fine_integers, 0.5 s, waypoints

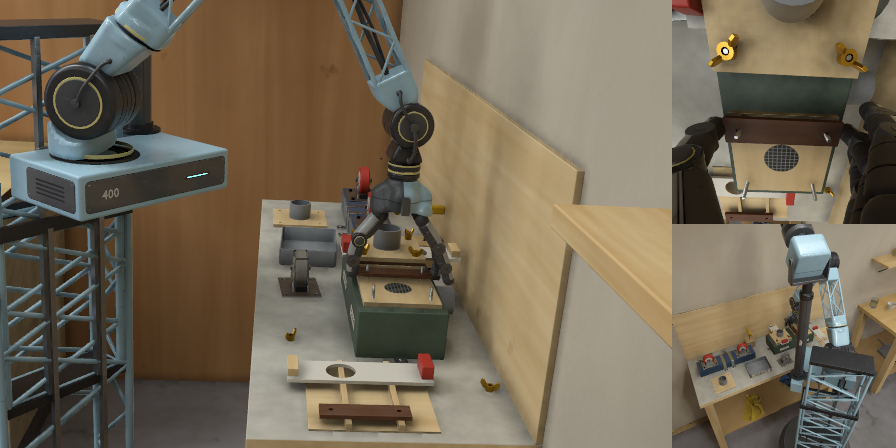R 526 328 119, 1 -1 -100, 75 66 0, 134, tips 0 -81 176, 30 95 176, 0 77 178, -30 96 176. Camera 1332 -962 672, -57 77 -30, 79 61 6
52570,32801,11900,12971,28497,-17,13429,0,-8086,17632,3034,9504,17645,0,7673,17838,-3034,9612,17609

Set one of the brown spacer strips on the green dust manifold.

52604,32846,11153,13029,28635,40,11947,0,-6924,17830,3034,9464,17663,0,5665,18079,-3034,9572,17627
